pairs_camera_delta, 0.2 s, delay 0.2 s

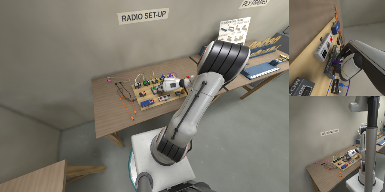R 163 -78 888, -27 -10 96, -95 19 -24, 0, tips 24 53 153, 26 82 155, 9 63 89, -15 61 79, -31 59 72. Base. Camera 715, 0 -59 -81

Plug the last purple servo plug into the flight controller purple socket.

position x=+0 y=+3 z=+5 rotation rx=+0.4 ry=-0.7 rz=-1.1 grip=+1 thumb thumb_x=+5 thumb_y=+22 thumb_z=-11 index index_x=+4 index_y=-20 index_z=-11 middle middle_x=+0 middle_y=-1 middle_z=+0 ring ring_x=+0 ring_y=+0 ring_z=+0 little little_x=+1 little_y=+0 little_z=+0
